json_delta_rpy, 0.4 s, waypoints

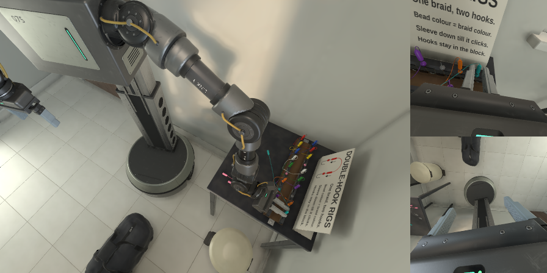R 313 -47 1188, 0 0 -100, 0 -100 0, 110. L 321 806 845, 28 90 -34, 95 -30 0, 18. Base. Camera 523 557 1689, -47 -15 -87, -25 97 -3

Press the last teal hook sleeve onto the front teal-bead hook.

{"right": {"position": {"x": -0.3, "y": -0.3, "z": -0.3}}, "left": {"position": {"x": -30.8, "y": -44.4, "z": 40.7}, "rotation": {"roll": -22.6, "pitch": 6.6, "yaw": -14.2}}, "base": {"forward": 0.0, "left": 0.1, "turn_left": 0.0}}
